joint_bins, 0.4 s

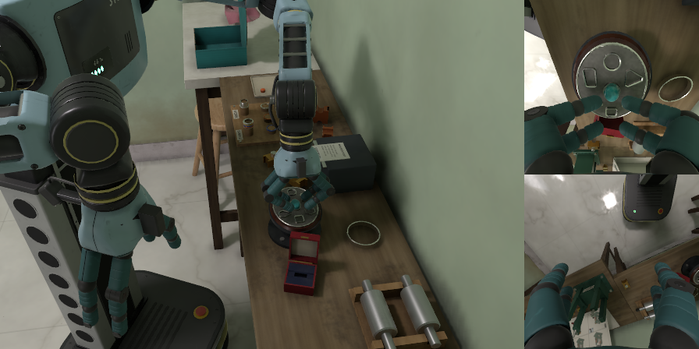R joints 6 104 0 128 -75 86 127, 353 -343 263, 0 0 -100, 0 100 0, 112, tips 19 -66 131, 19 66 131, -19 66 131, -19 -66 131. L joints 81 26 -103 97 -103 61 101, 462 12 79, 11 -22 -97, 89 46 0, 21, tips 19 18 109, 19 -18 110, -19 -18 109, -19 17 109. Torso joints 758. Base. Camera 620 -629 717, -26 72 -64, 95 32 -1

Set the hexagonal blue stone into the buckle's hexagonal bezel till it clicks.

127 128 128 128 128 128 128 255 128 128 128 128 128 128 128 128 128 128 128 128 135 191 124 173 135 126 90 48 128 128 128 128 128 128 128 128 128 128 128 128 128 128 128 128
